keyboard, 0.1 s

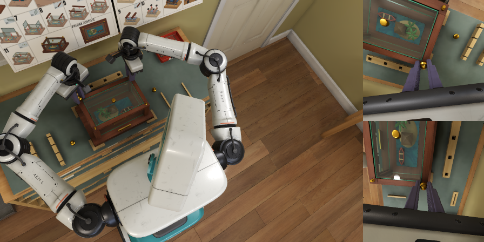R -41 1068 603, 0 100 0, -48 0 88, 18. L -236 1068 482, 1 100 0, -52 0 -85, 19. Base. Camera 1237, 16 92 35, 99 -17 0

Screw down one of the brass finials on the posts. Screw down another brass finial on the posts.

R> e11 x18 L> w1 e11 x19
